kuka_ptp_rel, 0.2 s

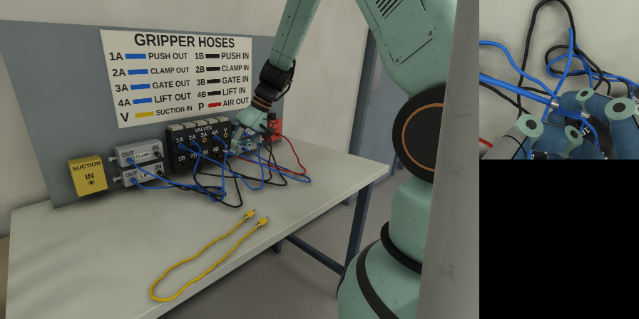R joints 17 24 112 50 36 -108, 490 -40 146, 28 36 -89, 56 69 45, 19, tips 0 28 100, 12 3 143, -12 3 143. Torso joints 281. Base. Camera -83 405 413, 72 -58 -37, -63 -78 -1

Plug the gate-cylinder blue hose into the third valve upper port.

PTP_REL {A1 -3.17, A2 0.58, A3 -2.77, A4 0.61, A5 -7.80, A6 17.51}
GRIP(3.8)
